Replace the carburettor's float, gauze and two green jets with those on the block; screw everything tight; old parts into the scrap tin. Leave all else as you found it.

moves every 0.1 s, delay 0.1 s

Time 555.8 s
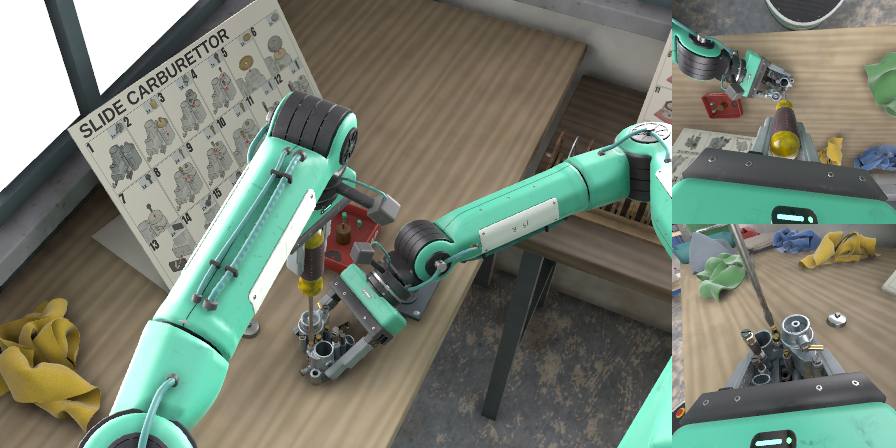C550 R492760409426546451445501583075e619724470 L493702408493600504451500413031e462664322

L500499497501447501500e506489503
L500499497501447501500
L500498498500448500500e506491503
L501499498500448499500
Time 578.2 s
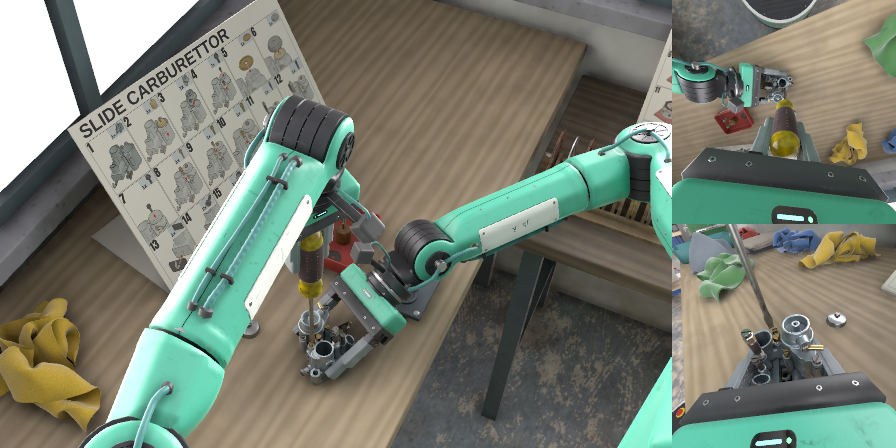C550 R492760409426546451445501583075e619724470 L492703408494600506429500430031e460666321

L500498498501448500500e506488503
L500499498501448500500
L500498497500448500500e507489504
L500499497500448500500
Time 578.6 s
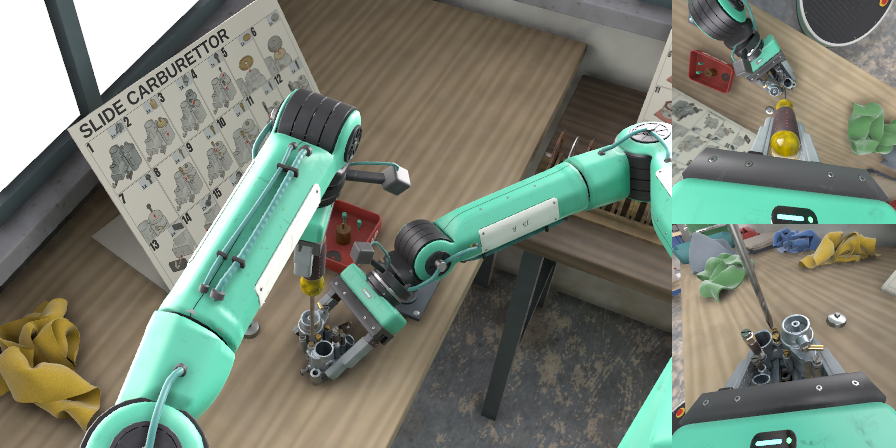C550 R492760409426546451445501583075e619724470 L492703408492600500499500400031e463661322

L501498498501448500500e506491503
L501499498501447500500
L501499497500447500500e506491502
L501500497500448500500
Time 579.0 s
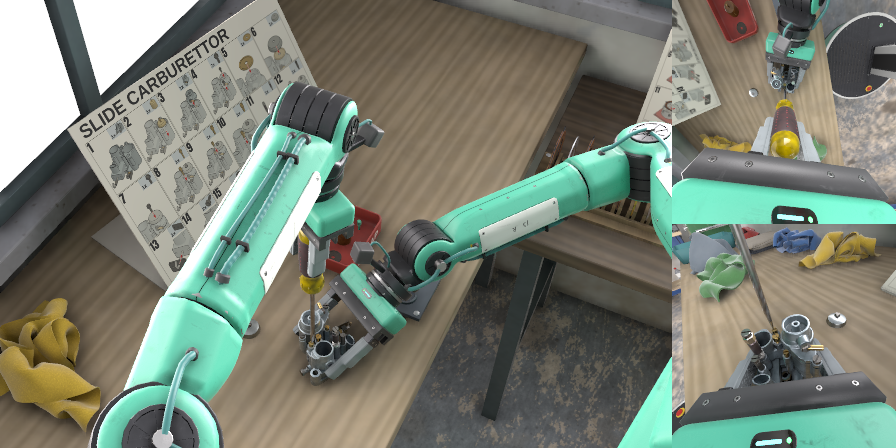C550 R492760409426546451445501583075e619724470 L493703408494600494570500429031e466657323

L501500498500448500500e505492501
L501500499501448500500
L501499499501447500500
L501500498500447500500e504491498
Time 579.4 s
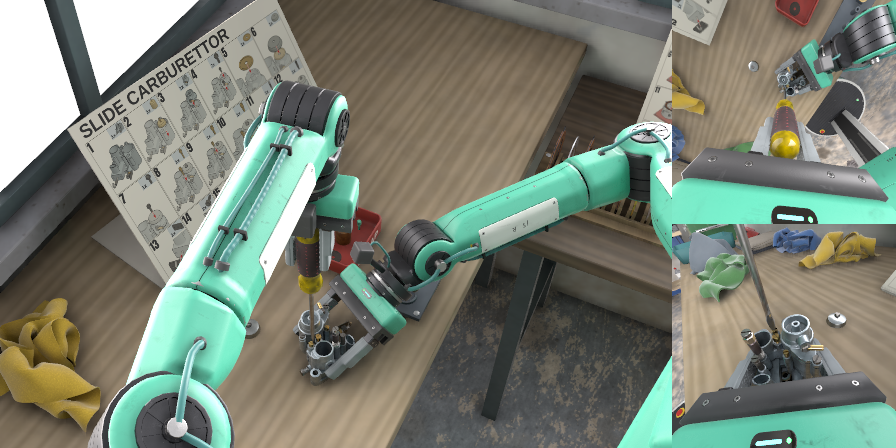C550 R492760409426546451445501583075e619724470 L493703408500600493600500500031e467654322

L501499498500451500500
L501499499501470500500
L501500499501489500500
L500500497
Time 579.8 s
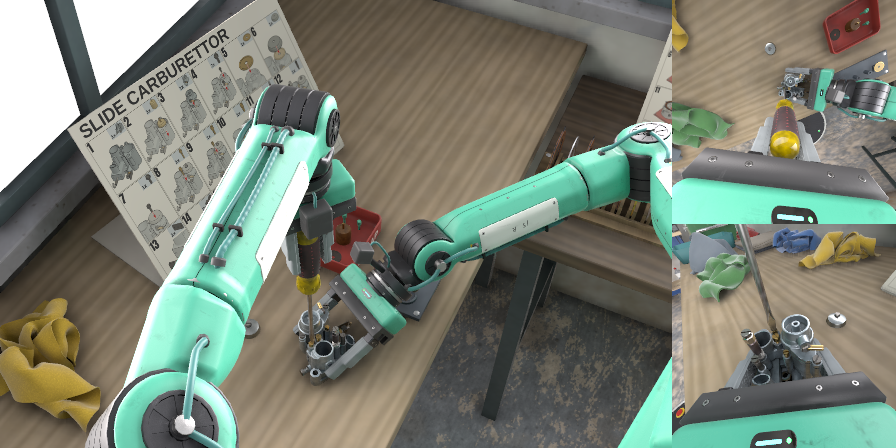C550 R492760409426546451445501583075e619724470 L493703408504600494589500545031e468651321

L499500496
L498500496
L498500497
L500501498
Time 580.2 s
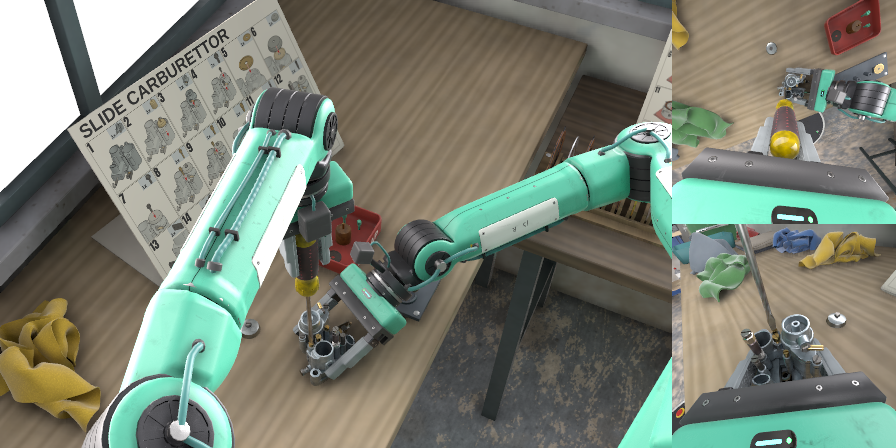C550 R492760409426546451445501583075e619724470 L493704407504600494589499545031e467651320

L501501499
hold
L501500499
hold
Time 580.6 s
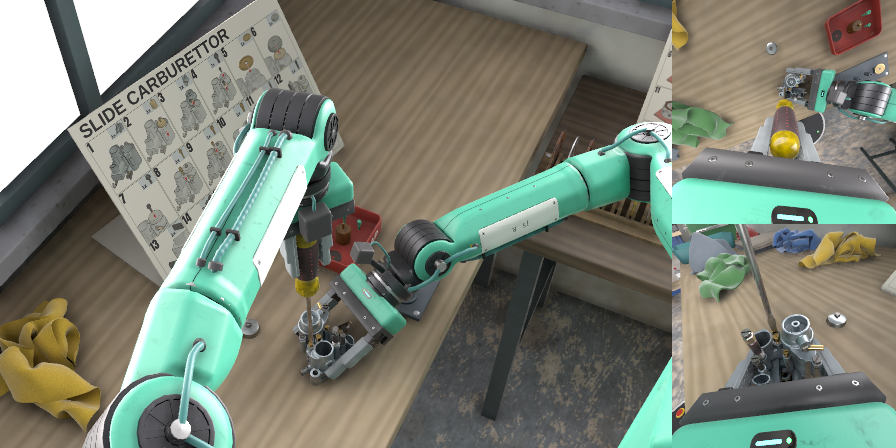C550 R492760409426546451445501583075e619724470 L493704407504600494589500545031e467651320

hold
L500500499500522500500e500505505
L500500499499545500500
L500500499499554500500e498511507
L499500499500554500500
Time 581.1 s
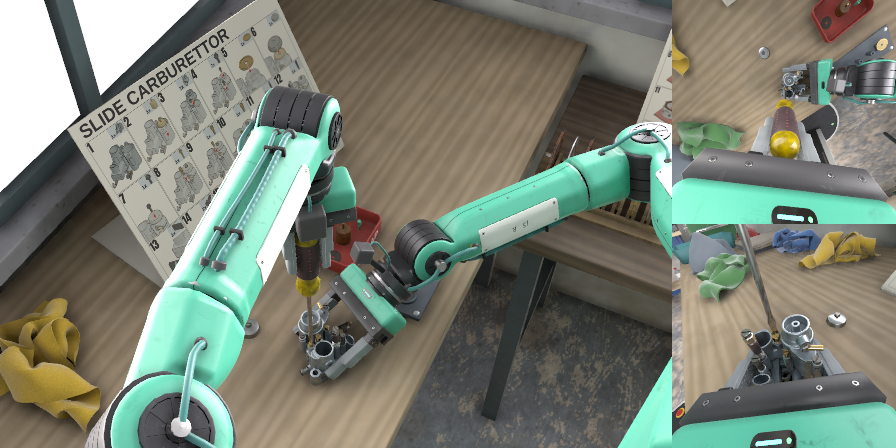C550 R492760409426546451445501583075e619724470 L493704408500600492600501504031e467654322

L500500498500553499500
L500500499500553499500e495512502
L500500499500554499500
L500500499499554499500e494512500
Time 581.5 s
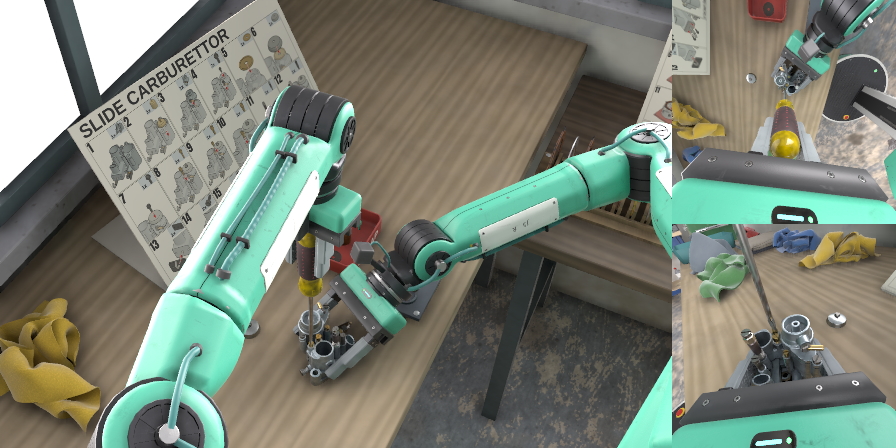C550 R492760409426546451445501583075e619724470 L492704408493600495572501431031e465658323

L500500499499553499500
L501500499499553499500e494512499
L501500499499554499500
L501500499499554499500e494512498
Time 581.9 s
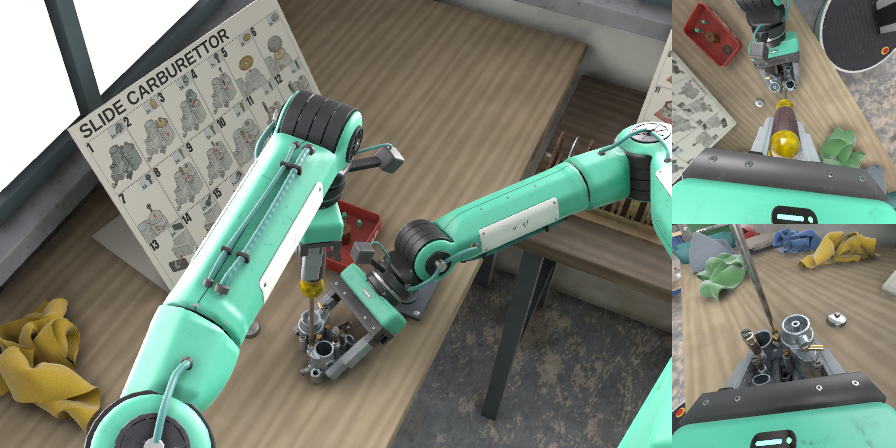C550 R492760409426546451445501583075e619724470 L492704408491600501500501400031e462662322

L501500499499554499500
L501500499499554499500
L501500499499553499500e494513499
L501499498498549499500
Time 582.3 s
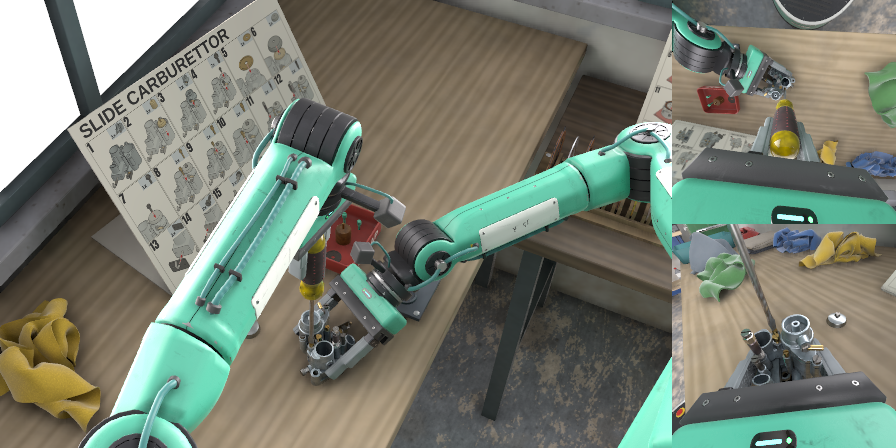C550 R492760409427546451445501583075e619724470 L492704409493600507427500431031e460667321

L501497498499528499500
L500494498500501500500
L500493498500474500500
L500496498500456500500e506487502
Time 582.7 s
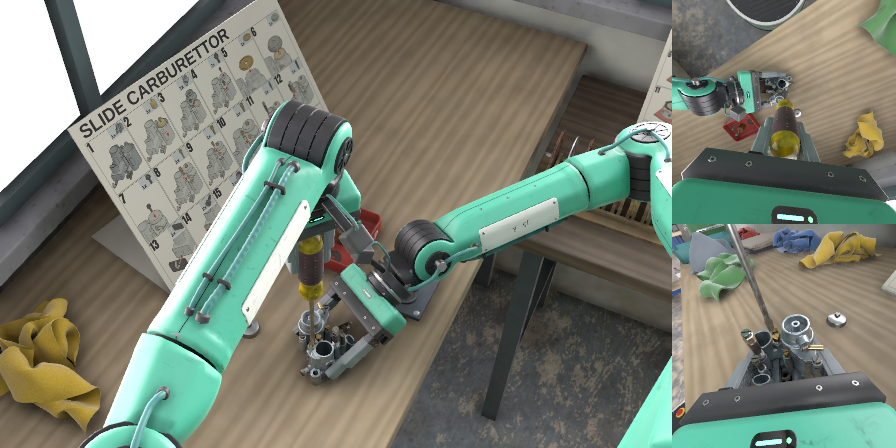C550 R492760409426546451445501583075e619724470 L493703408496600508412500452031e460668321

L500498498500449500500e507486503
L500498498500448501500
L500499498500448501500e507490505
L500499498500447500500
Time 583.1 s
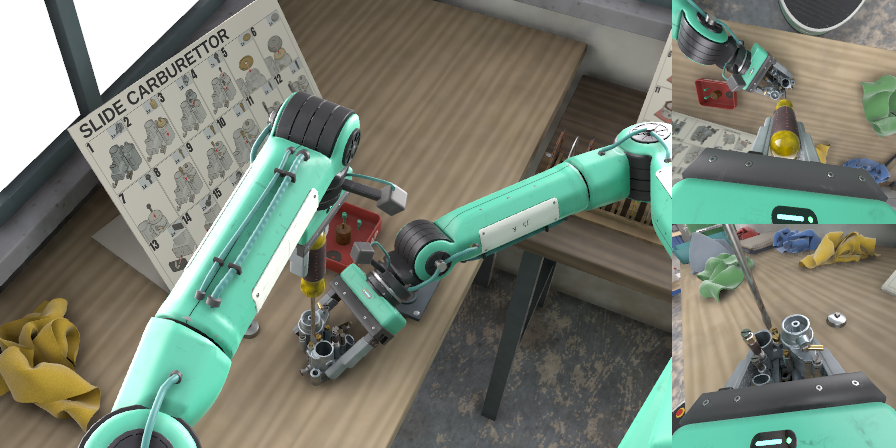C550 R492760409426546451445501583075e619724470 L493702408492600502469500405031e463662322

L500499497501447500500e506491503
L500499497501448500500
L501498497500448500500e506491503
L501499498500448500500
